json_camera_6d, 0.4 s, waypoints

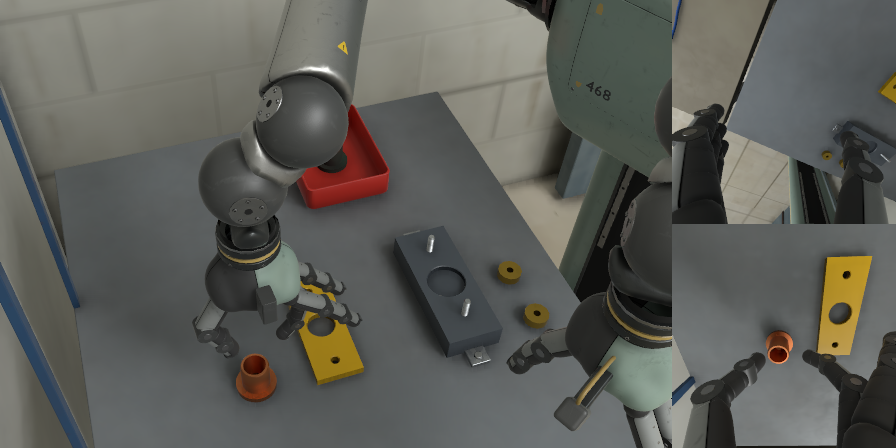R -85 121 845, -2 68 74, 93 -26 27, 42, tips 0 -31 145, 23 103 129, 0 29 146, -23 102 129. L 218 164 670, -2 67 74, -68 -55 48, 126, tips 0 76 145, 23 -74 147, 0 -74 147, -23 -74 147. Base. Camera 785, 2 -67 -74
{"right": {"position": [-0.085, 0.121, 0.845], "rotation": [-0.373, -0.690, 0.620, 0.927, -0.261, 0.268], "gripper": 0.042, "thumb": [0.000, -0.031, 0.145], "index": [0.023, 0.103, 0.129], "middle": [0.000, 0.029, 0.146], "ring": [-0.023, 0.102, 0.129]}, "left": {"position": [0.218, 0.164, 0.670], "rotation": [-0.732, 0.498, -0.466, -0.681, -0.550, 0.483], "gripper": 0.126, "thumb": [0.000, 0.076, 0.145], "index": [0.023, -0.074, 0.147], "middle": [0.000, -0.074, 0.147], "ring": [-0.023, -0.074, 0.147]}, "base": [0.000, 0.000, 0.000]}

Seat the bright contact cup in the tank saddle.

{"right": {"position": [-0.087, 0.132, 0.836], "rotation": [-0.374, -0.687, 0.623, 0.927, -0.259, 0.270], "gripper": 0.042, "thumb": [0.000, -0.031, 0.145], "index": [0.023, 0.102, 0.130], "middle": [0.000, 0.029, 0.146], "ring": [-0.023, 0.102, 0.129]}, "left": {"position": [0.218, 0.164, 0.670], "rotation": [-0.732, 0.498, -0.465, -0.681, -0.550, 0.483], "gripper": 0.126, "thumb": [0.000, 0.076, 0.145], "index": [0.023, -0.074, 0.147], "middle": [0.000, -0.074, 0.147], "ring": [-0.023, -0.074, 0.147]}, "base": [0.000, 0.000, 0.000]}
